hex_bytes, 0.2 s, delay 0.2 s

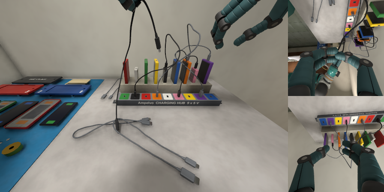R 210 14 275, 1 82 58, -100 0 1, 32, tips 0 -25 146, 12 24 147, -12 24 147. L -9 -42 241, 65 76 1, 9 -9 99, 0, tips 0 6 130, 12 -4 131, -12 -4 131. Base. Head 0 33. Camera 259, 0 54 84, 100 0 0

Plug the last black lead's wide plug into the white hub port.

800800800800800800BFB800800800800800800800800800703757901800800800FFF800800800800800800800800800800800800800800
